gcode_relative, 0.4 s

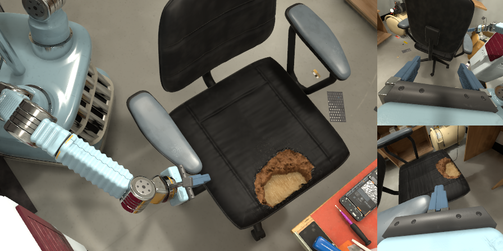R 691 -383 698, 72 43 -55, 47 -88 -7, 0. L 339 272 876, 71 -55 -44, -59 -80 5, 94. Camera 656 -703 1876, -2 37 -93, 99 13 3

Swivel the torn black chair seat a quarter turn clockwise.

T1 G91 G1 X17.7 Y1.4 Z-30.5 A-1.8 B0.6 C0.4 S0.1
